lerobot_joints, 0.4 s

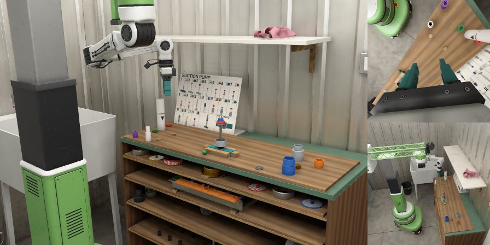R joints -90 73 94 133 -75 -98 -2, 591 115 256, 0 -1 -100, 64 77 0, 54. Torso joints 551. Base. Camera -723 -1223 607, 70 66 -26, 68 -73 -3
{"j1.pos": -90.5, "j2.pos": 72.9, "j3.pos": 93.9, "j4.pos": 132.6, "j5.pos": -75.0, "j6.pos": -98.4, "j7.pos": -2.0, "grip.pos": 57, "t1.pos": 550.7, "forward.pos": 0.0, "left.pos": 0.0, "turn_left.pos": 0.0}

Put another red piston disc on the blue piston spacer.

{"j1.pos": -90.4, "j2.pos": 71.6, "j3.pos": 96.9, "j4.pos": 127.8, "j5.pos": -71.3, "j6.pos": -94.7, "j7.pos": 7.1, "grip.pos": 57, "t1.pos": 550.6, "forward.pos": 0.0, "left.pos": 0.0, "turn_left.pos": 0.0}
